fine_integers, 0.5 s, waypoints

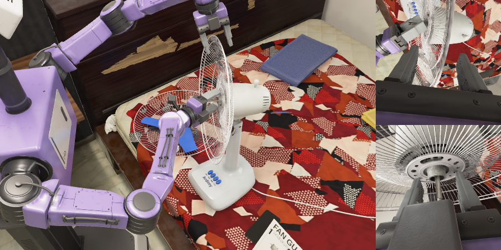R 613 160 466, 77 61 -16, -16 -7 -99, 56. L 632 187 677, 21 -12 -97, 98 8 20, 64. Base. Camera 453 -767 1361, 4 68 -73, 99 -13 -6
61340,15993,46606,-15811,8113,-6248,5600,63216,18673,67731,19895,21194,809,6360,0,0,0

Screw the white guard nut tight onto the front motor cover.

58511,15927,47067,-15817,8113,-6249,5600,62489,19040,70474,19989,21112,777,6360,4,0,0
